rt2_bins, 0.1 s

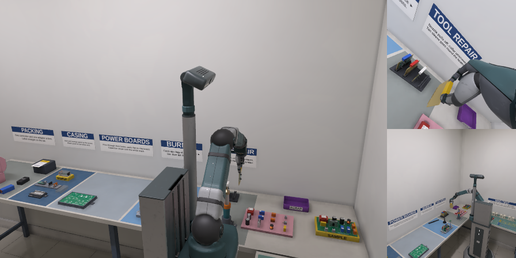R 63 673 245, 2 0 -100, 0 100 0, 21, tips 16 22 124, 16 71 125, 6 45 63. Base. Camera 319 -878 969, -31 90 -29, 95 32 -3

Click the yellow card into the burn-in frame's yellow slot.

0 128 128 128 128 128 128 239 128 128 128 128 128 128 128 128 128 125 128 128
